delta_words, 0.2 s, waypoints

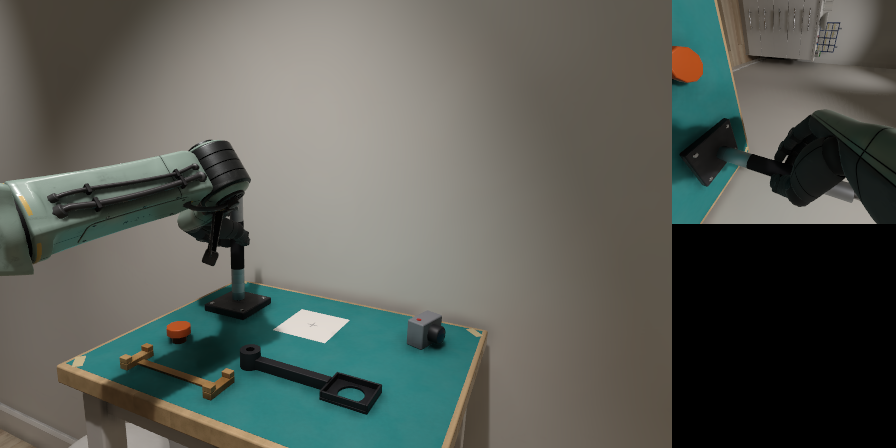R -181 207 790, 38 54 75, -90 0 44, 17, tips 21 38 148, 30 74 149, 8 75 149, -13 52 67. Camera 347, 1 22 98, 100 -3 0

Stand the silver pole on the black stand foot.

R left 1 down 2 cw 5 close 15t501520494i499491497m499488494r500500500
